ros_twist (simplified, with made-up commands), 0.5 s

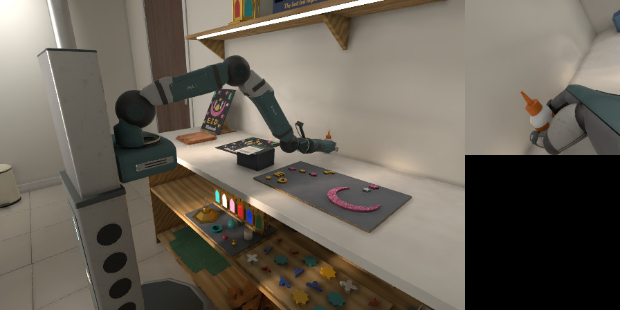R 805 -236 65, 92 30 -25, 30 -95 -5, 7, tips 14 34 123, 20 55 124, 4 55 124. Base. Camera -206 -765 379, 61 72 -32, 76 -65 -2

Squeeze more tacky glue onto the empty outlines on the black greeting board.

twist: {linear: {x: 0.000, y: -0.002, z: -0.022}, angular: {x: 0.00, y: 0.01, z: -0.01}}
gripper: {position: 0.000}
thumb: {thumb_x: 0.000, thumb_y: 0.000, thumb_z: 0.000}
index: {index_x: 0.000, index_y: 0.000, index_z: 0.000}
middle: {middle_x: 0.000, middle_y: 0.000, middle_z: 0.000}
cmd_vel: {linear: {x: 0.000, y: 0.000}, angular: {z: 0.000}}
